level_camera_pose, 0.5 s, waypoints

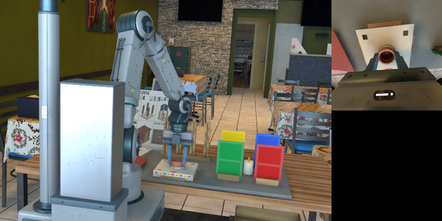R 65 447 1413, 0 100 1, 97 0 -22, 47. Base. Camera 504, 1 17 98, 100 -5 0
R516612603500600501597500478047 B500500500

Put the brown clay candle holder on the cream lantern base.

R516612603500600501597500478061
